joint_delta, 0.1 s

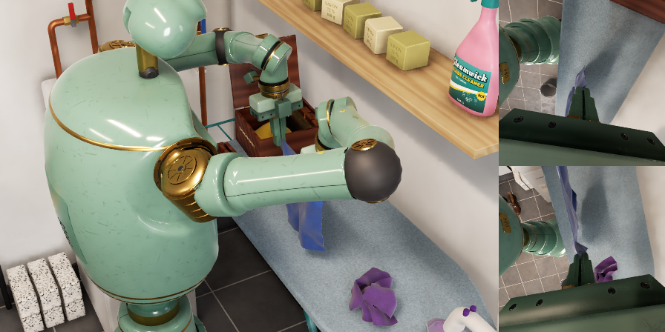R joints 127 48 -121 131 -91 64 -35, 355 -135 1115, 4 30 -95, 100 1 5, 2. L joints 81 25 -68 123 133 -132 -126, 352 56 1116, 6 -10 -99, 100 3 6, 2. Torso joints 402. Base. Camera -268 -1173 2016, 33 75 -58, 91 -41 -1

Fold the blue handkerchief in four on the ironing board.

R503513511536538524508498 L508498495526561515535498 B500500500
